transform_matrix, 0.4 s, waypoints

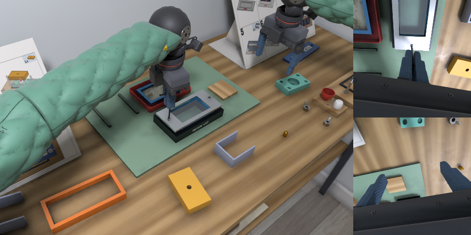R 718 -490 137, 0 0 -100, -100 -1 0, 100. L 772 -150 113, -1 -5 -100, -99 17 0, 4. Base. Camera 302 246 667, 53 -48 -70, -63 -78 6
right matrix: 0.015 -1.000 0.003 0.718 -1.000 -0.015 0.001 -0.490 -0.001 -0.003 -1.000 0.137; gripper: 0.100
left matrix: -0.171 -0.985 -0.011 0.772 -0.984 0.172 -0.049 -0.150 0.051 0.003 -0.999 0.113; gripper: 0.004
base: 0.000 0.000 0.000

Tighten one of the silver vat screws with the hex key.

right matrix: 0.015 -1.000 0.004 0.718 -1.000 -0.015 0.001 -0.490 -0.001 -0.004 -1.000 0.137
left matrix: -0.694 -0.719 -0.037 0.772 -0.718 0.695 -0.035 -0.151 0.051 0.002 -0.999 0.113; gripper: 0.000
